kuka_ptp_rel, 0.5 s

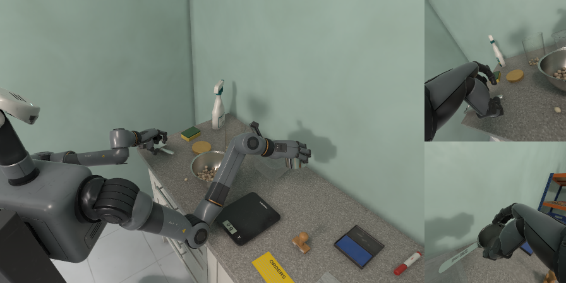R joints 13 35 33 98 -21 -75 73, 473 -725 227, 49 -43 -76, -18 -90 39, 67, tips 17 4 124, 27 84 125, 6 91 125, -16 83 121. L joints 52 19 -63 110 6 -76 78, 532 -166 141, 26 -31 -91, -92 21 -34, 16, tips 17 -24 107, 26 -69 109, 6 -44 75, -13 -40 67. Torso joints 690. Camera -339 -554 874, 78 14 -61, 17 -98 0

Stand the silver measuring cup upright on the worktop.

R: PTP_REL {A1 1.80, A2 -4.22, A3 7.67, A4 -6.34, A5 -7.77, A6 4.09, A7 18.57}
R: GRIP(52.0)
L: PTP_REL {A1 1.74, A2 -19.11, A3 -3.24, A4 -17.60, A5 1.71, A6 -11.94, A7 15.49}
L: GRIP(16.0)
